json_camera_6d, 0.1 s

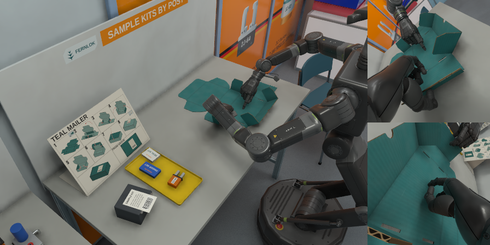R 365 -121 1808, -12 70 70, -63 49 -60, 0, tips 33 78 94, 29 110 121, 5 40 64, -10 38 59, -22 37 55. L 215 -5 1602, 7 70 71, -57 62 -54, 23, tips 16 -22 104, 16 -78 108, 6 -44 74, -10 -40 66, -21 -39 60. Base. Camera 1125, -2 -75 -66
{"right": {"position": [0.365, -0.121, 1.808], "rotation": [0.770, 0.511, -0.383, -0.627, 0.494, -0.602], "gripper": 0.000, "thumb": [0.033, 0.078, 0.094], "index": [0.029, 0.110, 0.121], "middle": [0.005, 0.040, 0.064], "ring": [-0.010, 0.038, 0.059], "little": [-0.022, 0.037, 0.055]}, "left": {"position": [0.215, -0.005, 1.602], "rotation": [0.818, 0.367, -0.443, -0.571, 0.617, -0.541], "gripper": 0.023, "thumb": [0.016, -0.022, 0.104], "index": [0.016, -0.078, 0.108], "middle": [0.006, -0.044, 0.074], "ring": [-0.010, -0.040, 0.066], "little": [-0.021, -0.039, 0.060]}, "base": [0.000, 0.000, 0.000]}

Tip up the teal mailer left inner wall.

{"right": {"position": [0.373, -0.104, 1.821], "rotation": [0.791, 0.489, -0.367, -0.608, 0.572, -0.550], "gripper": 0.000, "thumb": [0.033, 0.078, 0.094], "index": [0.034, 0.093, 0.125], "middle": [0.005, 0.040, 0.064], "ring": [-0.010, 0.038, 0.059], "little": [-0.021, 0.037, 0.055]}, "left": {"position": [0.200, -0.020, 1.596], "rotation": [0.810, 0.401, -0.427, -0.584, 0.617, -0.528], "gripper": 0.026, "thumb": [0.015, -0.019, 0.105], "index": [0.016, -0.078, 0.108], "middle": [0.006, -0.044, 0.074], "ring": [-0.010, -0.040, 0.066], "little": [-0.021, -0.039, 0.060]}, "base": [0.000, 0.000, 0.000]}
